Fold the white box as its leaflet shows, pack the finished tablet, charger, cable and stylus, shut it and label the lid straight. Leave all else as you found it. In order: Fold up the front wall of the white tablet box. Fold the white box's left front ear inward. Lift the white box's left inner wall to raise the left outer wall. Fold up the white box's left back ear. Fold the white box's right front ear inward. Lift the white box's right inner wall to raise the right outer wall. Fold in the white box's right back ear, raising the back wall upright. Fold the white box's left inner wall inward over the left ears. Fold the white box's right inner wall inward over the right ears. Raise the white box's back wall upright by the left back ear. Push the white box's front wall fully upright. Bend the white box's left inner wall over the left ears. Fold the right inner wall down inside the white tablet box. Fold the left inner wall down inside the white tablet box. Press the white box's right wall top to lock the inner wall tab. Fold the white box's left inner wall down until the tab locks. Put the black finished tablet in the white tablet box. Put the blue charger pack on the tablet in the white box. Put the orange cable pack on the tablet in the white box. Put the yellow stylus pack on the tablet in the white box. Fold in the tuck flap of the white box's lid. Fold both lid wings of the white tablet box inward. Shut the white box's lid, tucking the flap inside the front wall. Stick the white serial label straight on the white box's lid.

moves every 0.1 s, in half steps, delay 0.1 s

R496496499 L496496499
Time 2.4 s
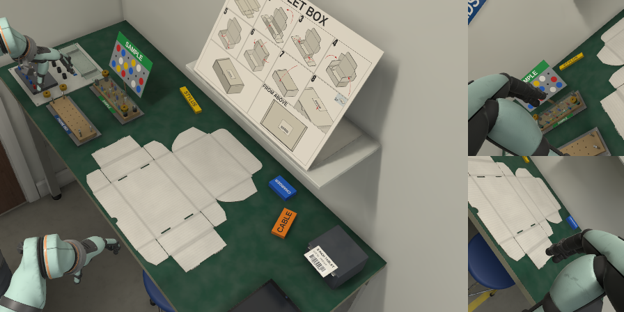C550 R442751379500600500561500579081t513490603i518589604m503590605e402734296 L399724494500600500439500421081t513510603i518411604m503410605e322706506

R496492499 L496492499e495488497
R496482497e496476497 L495480497e488466489
R495468497500500498500e495456493 L493466496500500498500e483448484
R495458497e500446492 L493454496e482438480
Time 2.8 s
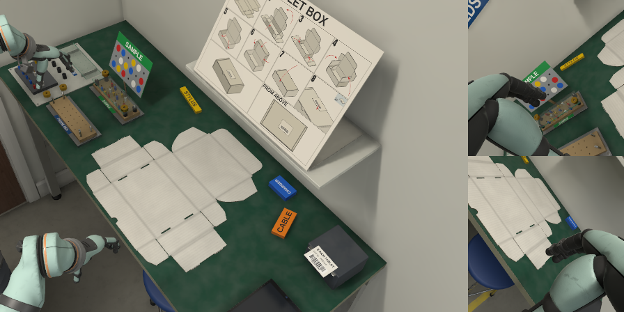C550 R442749378500600500561500579081t513490603i518589604m503590605e402731296 L399721493500600500439500421081t513510603i518411604m503410605e320702505

R495448497e504440493 L495446495502500498500e484434476
R496450499502500500500e507446495 L496452497e490446480
R498458500e507450495 L498458502e493454484
R500458502e507450495 L500458502e493452484
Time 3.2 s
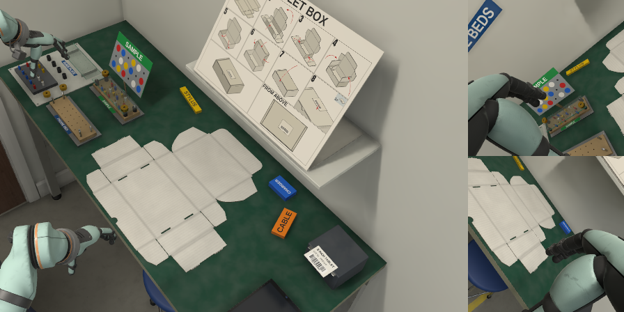C550 R442738378500600501561499579081t513490603i518589604m503590605e402719294 L398710493500600502439501421081t513510603i518411604m503410605e316688500

R498458502e509452496 L498458500e493454484
R496460499e507454495 L496462499e495458487
R496456499e507452495 L496458501e495456487
R498456500e509452498 L496458501e495456487
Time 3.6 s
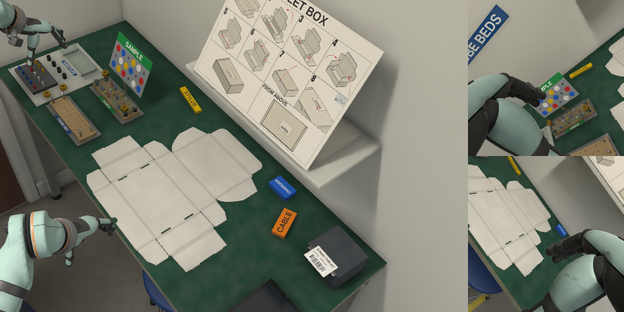C550 R442729378500600501561499579081t513490603i518589604m503590605e403709293 L399701493500600501439501421081t513510603i518411604m503410605e315678496

R498458502e509454498 L498460502e497456487
R498456502e509454498 L498458502e497456485
R498454502e508456500 L498456500e497456485
R498460500e508460500 L498462502e499462487
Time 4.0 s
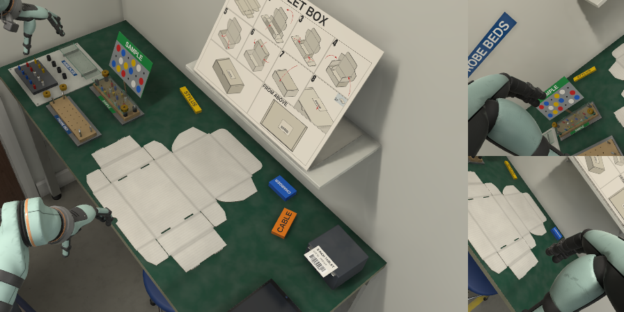C550 R442720378500600501561499579081t513490603i518589604m503590605e405698292 L399692493500600501439501421081t513510603i518411604m503410605e313667493

R498460500e508460500 L498462502e498462489
R498458502e510458500 L498460502498500500500e499460487
R498460502498500500500e510460500 L498464502e500460490
R498470502e508466500 L498474502e500468492
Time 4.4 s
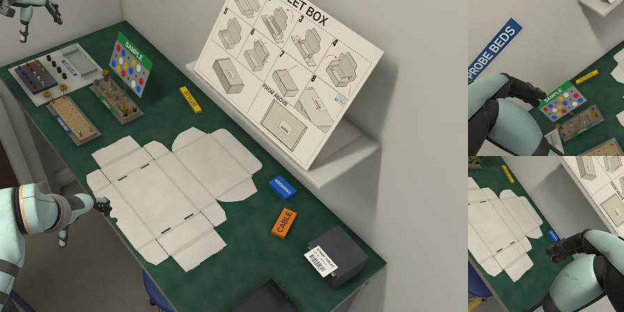C550 R442712378500600501561500579081t513490603i518589604m503590605e406689292 L399684493500600500439500421081t513510603i518411604m503410605e313658490

R498484502e506482501 L498484502e501480496
Re504500501 L498496502
hold
hold
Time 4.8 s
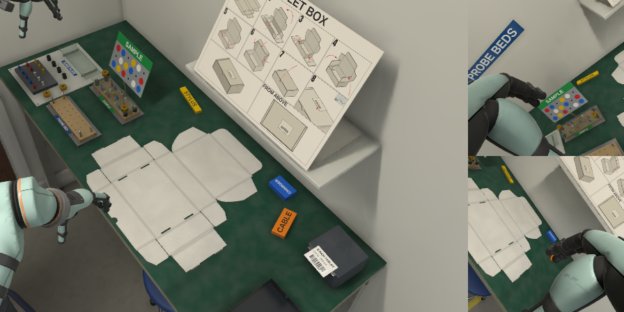C550 R442710379500600500561500579081t513490603i518589604m503590605e408685292 L399682494500600500439500421081t513510603i518411604m503410605e312654489

hold
hold
B502498499
B508493495
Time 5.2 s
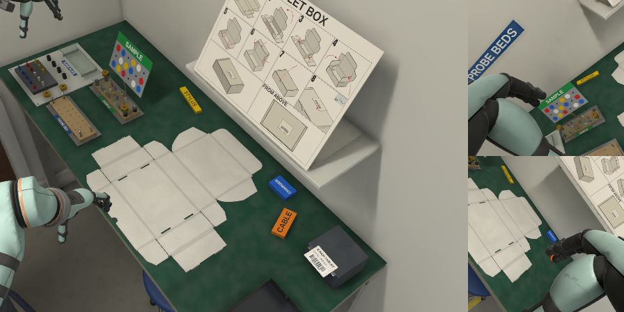C550 R442709379500600500561500579081t513490603i518589604m503590605e407685292 L399682494500600500439500421081t513510603i518411604m503410605e312654489

B517485489
B527476482
L516502503 B535469477
B540464474
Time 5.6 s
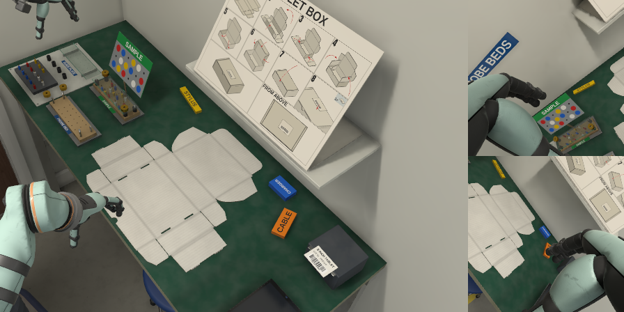C550 R451708375501600500565499576081t513490603i518589604m503590605e414685291 L413681492501600500435501424081t513510603i518411604m503410605e325654491

B544460471
B546458469
B546458469
B543461472
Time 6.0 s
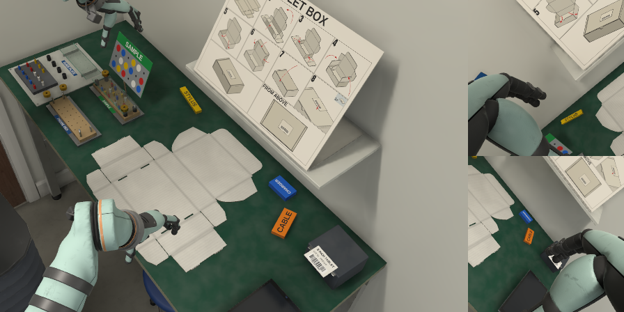C550 R475710369500600500570500571081t513490603i518589604m503590605e430685287 L447682488500600500430500429081t513510603i518411604m503410605e359654494

B539465475
B532471478
B525478483
B516486490
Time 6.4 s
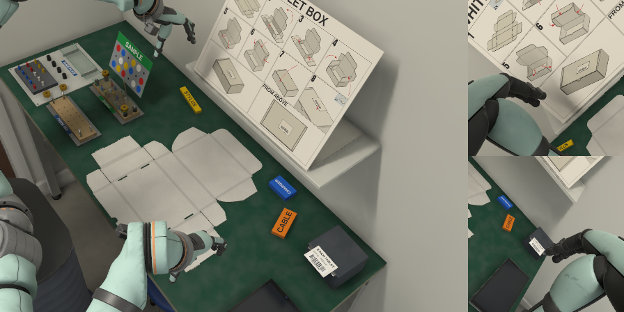C550 R498710359500600500576500565081t513490603i518589604m503590605e444685281 L480682480500600500424500435081t513510603i518411604m503410605e390654494

hold
hold
hold
hold
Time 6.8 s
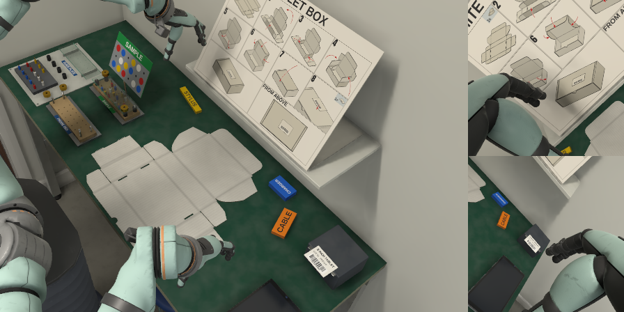C550 R500709357500600500577500564081t513490603i518589604m503590605e448685280 L483682479500600500423501436081t513510603i518411604m503410605e397653494

hold
hold
hold
hold
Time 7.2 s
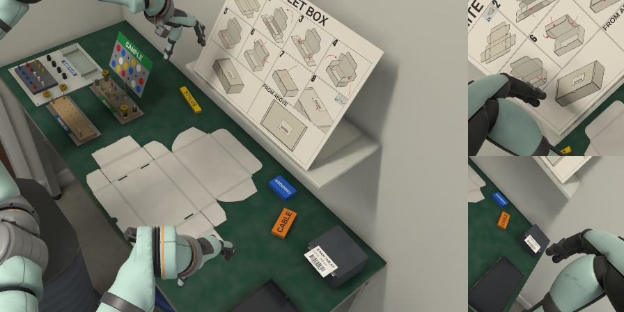C550 R501709357500600500577500564081t513490603i518589604m503590605e448685280 L484682479500600500423500436081t513510603i518411604m503410605e398654493

hold
hold
hold
Ri499500500m500494500
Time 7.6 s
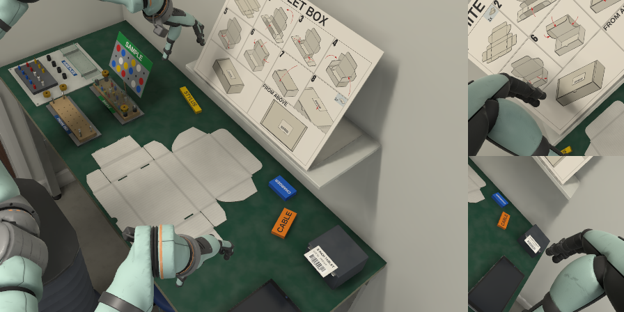C550 R500709357500600500577500564081t513490603i518589604m503590605e448685280 L483682479500600500423500436081t513510603i518411604m503410605e397654493

Ri497500500m500472495
Ri496500500m501453477 L498498500
Ri496500500m502457464
Rm503476467
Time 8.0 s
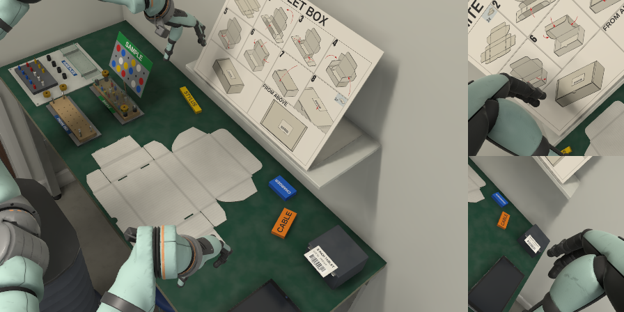C550 R501709357500600500577500564068t513490603i515589604m502551592e448685280 L484682479500600500423500436081t513510603i518411604m503410605e397654493

Rm501492481
hold
Rm500499495
Rm500500496
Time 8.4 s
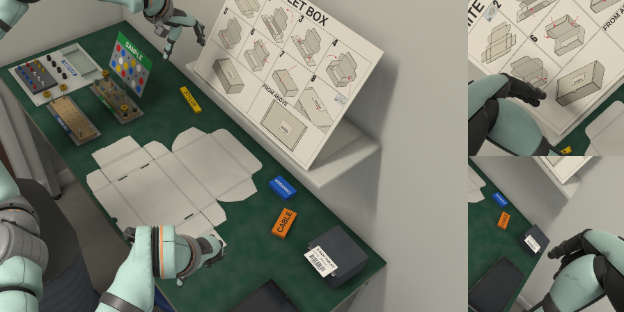C550 R500709357500600500577500564060t513490603i513588604m505536566e448685280 L483682479500600500423500436081t513510603i518411604m503410605e397654493

Li499500500m500506500
Li498500500m500528495
Li496500500m501547477
Li496500500m501543464
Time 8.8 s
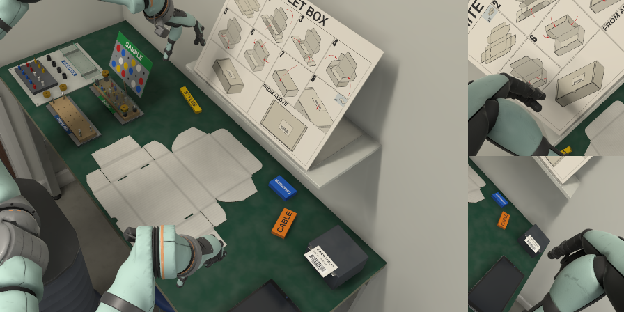C550 R500709357500600500577500564060t513489603i513588604m505536562e448685280 L483682479500600500423500436078t513510603i516411604m503429603e397654493

Lm503524467
Lm502508481
hold
Lm500501495
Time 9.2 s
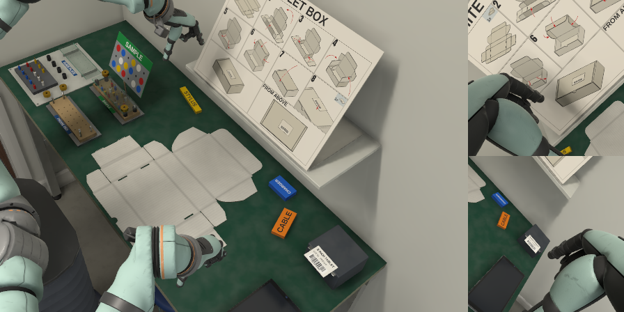C550 R500709357500600500577500564060t513489603i513588604m505536562e448685280 L483682479500600500423500436060t513510603i513412604m505463567e397654493

Lm500500496
Re510520502
Re520540504
Re525548507
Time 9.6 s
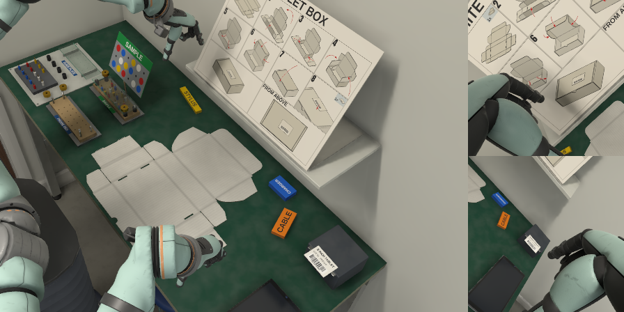C550 R500709357500600500577500564060t513489603i513588604m505536562e449687280 L483682479500600500423500436060t513511603i513412604m505464563e397654493

Re525546509
Re526548512
Re528546514
R494502511500496500500t500504501i500498501 L489504502500502498500t500495501i500505501
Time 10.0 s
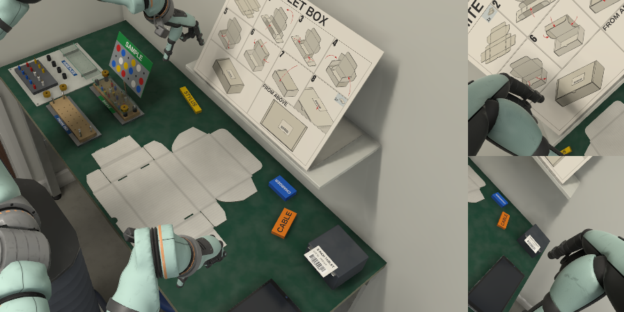C550 R501709357500600500577500564060t513489603i513588604m505536562e454698282 L484682479500600500423500436060t513511603i513412604m505464562e397654493

R488516528500488500500t500508502i500492502m500500499 L477526503500506498500t500491500i500510496
R481530551500478500500t500501500i500499500m501500500 L462544504501512496500t500489496i500512492
R475544570500468500500t500501500i500501500 L449566508501518494500t500487489i500510488
R473552582500464500500t500499500i500503499 L443578509502520492500t500488487i500508489
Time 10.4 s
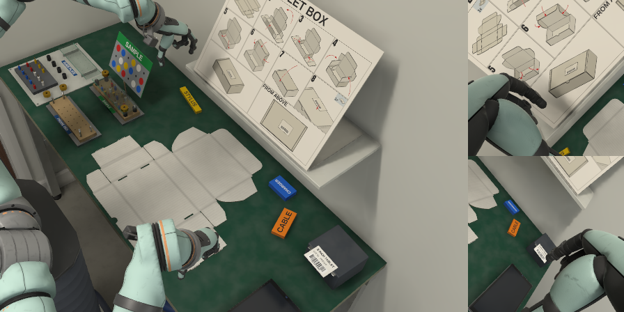C550 R498715365500600500568500573054t513494604i513584605m505536562e458701285 L478690479503600501419503441042t513500602i513426600m505464562e393657499

R474554587500462498500e550510535 L441580508501522494500t500493491i500503494e471528533
R474556587502462498500m499500500e555504540 L442580506501522494500t500496495i500503497e444552552
R472556586502462500500 L440580504500522492500t500499500
R472556586502462500500e559462549 L440582506501522494500t500493500i501508498m500500498
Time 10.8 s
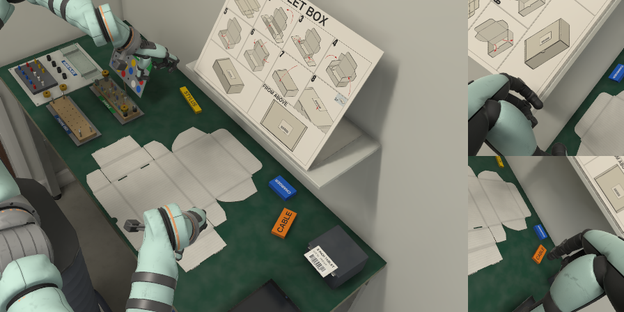C550 R493728384500600499545501589055t513493604i513585605m505536562e468700292 L466708481509600502411509455030t513490591i513431592m505464562e381667511

R472554584502462500500 L439582508501522494500t500498499i500502499m499500500
R474556585502462500500e566560575 L439582508501520494500t500500499i500499500m500500501
R474556587502462500500e560618584 L440582506501520494500m500500501
R472556588502460500500 L442582504502522492500
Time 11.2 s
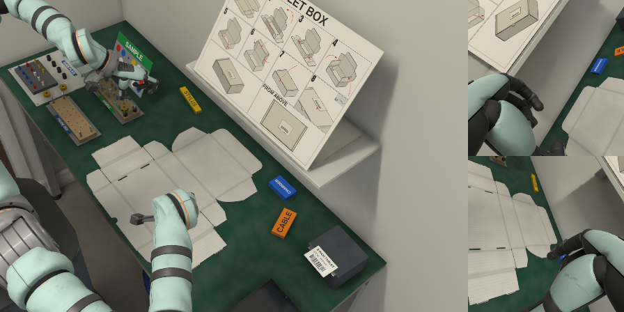C550 R488741403500600499518501598055t513494605i513585605m505536562e482700304 L453727483515599502406515471026t513488591i513434591m505464562e367681519

R472556588502460498500 L440580506502522492500
R472556588502462498500 L437580507501520494500
R472554586500462500500 L440580506501520494500
R472556584500462500500 L440582506502522492500
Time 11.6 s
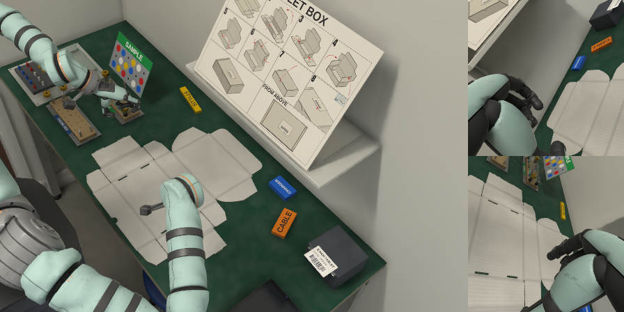C550 R482754422500600499488501599055t513494604i513585605m505536562e490721325 L441745484520598500403520486028t513488591i513433591m505464562e350693522

R475556583502464498500e495562595 L440582506502522492500
R475558583502464498500 L442582504502520492500
R475562581502462500500 L446584503502520492500
R476566577502466500500 L448586504501520494500
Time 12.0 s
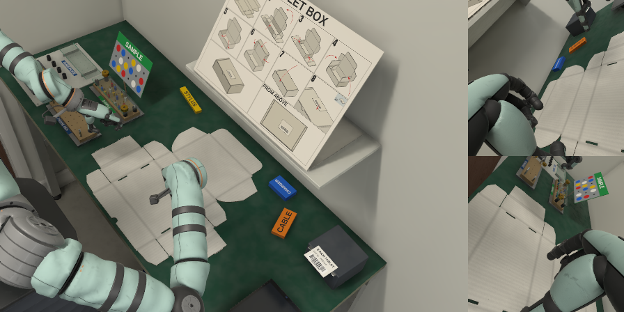C550 R476767441500600499460501592055t513494604i513585605m505536562e490734347 L428764485526597498404526502028t513488591i513433591m505464562e334702520

R475572570502472500500 L454588505501516494500
R475580560502480500500 L463592503501512496500
R476588546502490498500 L478598499502506498500
R479584530 L490588500
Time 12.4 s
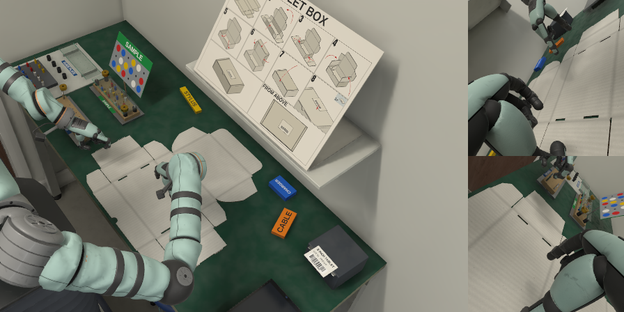C550 R471784456500600499443500582055t513494605i513585605m505536562e484741365 L419785486529596495405530513028t513488591i513433591m505464562e325713516

R486566518 L496566497
R492542509 L499538496
R498518502 L500514498
L500500498
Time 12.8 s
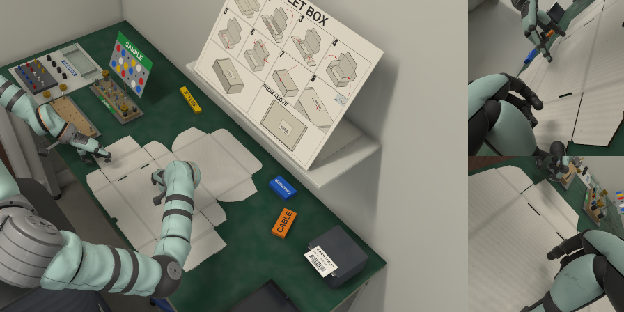C550 R468797461500600500442500582055t513494604i513585605m505536562e478748371 L419798486529596496405530514028t513489591i513433591m505464562e324725511

hold
hold
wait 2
R501494496 L501494496
hold
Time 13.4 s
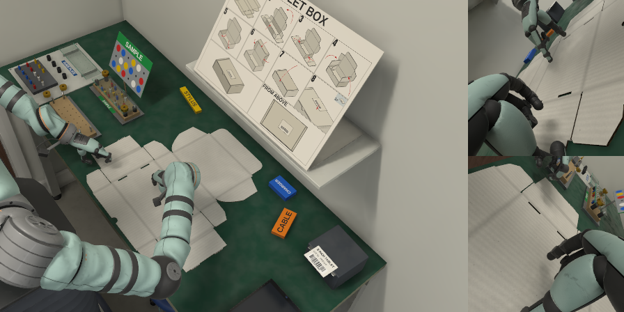C550 R468797460501600500443500582055t513494604i513585605m505536562e477748370 L419798486529596496405529513028t513488591i513433591m505464562e324725511

hold
hold
R501502496
R501516496500500502500
R500526498
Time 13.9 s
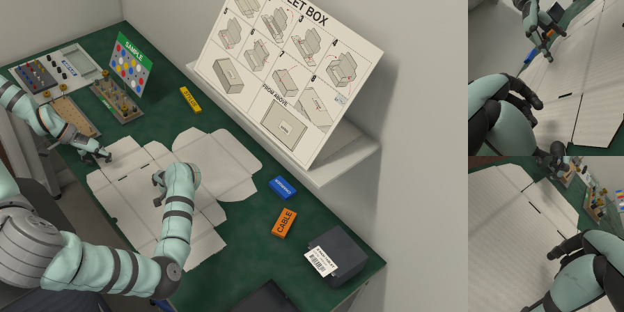C550 R468798460500600500443500582055t513494604i513585605m505536562e478748370 L419798486529596496405529513028t513488591i513433591m505464562e324725511

R500520498
R500514498
R498510498
R498510498
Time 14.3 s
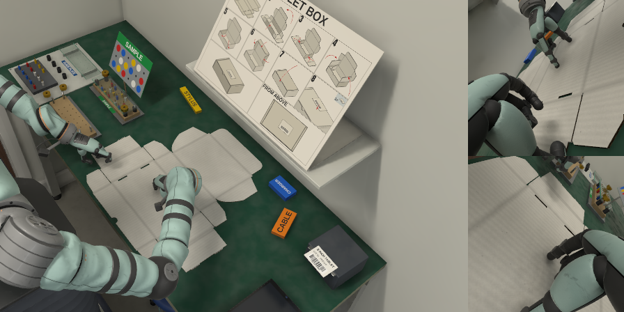C550 R468803460500600500443500582055t513493604i513585605m505536562e476749371 L419798486529596496405529513028t513488591i513433591m505464562e324725511

R498514498
R501516496
R501516496
hold
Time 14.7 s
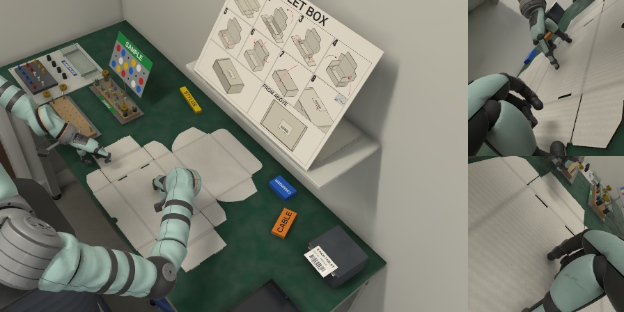C550 R468803460500600501443499582056t512492604i512585605m505536562e475750371 L419798486529596496405530513028t513489591i513433591m505464562e324725511

Rt501502501i501499501
hold
R501518496 L502504498
R501520496 L506526499
Rt500503501i500497501 L508538500498502502500
